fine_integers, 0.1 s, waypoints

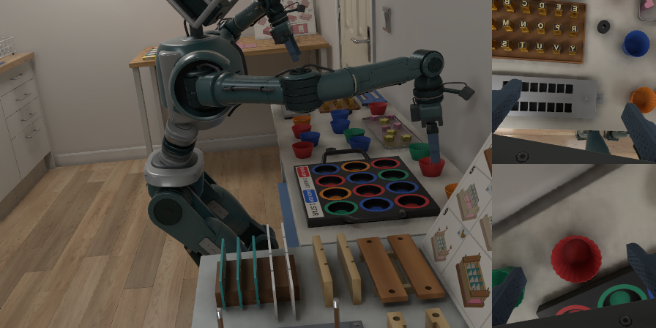R 596 -365 927, 10 -2 -99, -26 -96 -1, 110. L 336 299 1069, 37 -7 -93, -16 -99 1, 110. Base. Camera 174 -1610 1403, -3 94 -35, 100 -1 -10
59586,-36479,92729,31064,-4154,1617,11000,33597,29935,106854,30385,-2405,5944,11000,0,0,0

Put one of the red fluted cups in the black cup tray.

59086,-36474,90729,31062,-4153,1596,11000,33627,29961,106885,30403,-2264,5936,11000,26,49,0
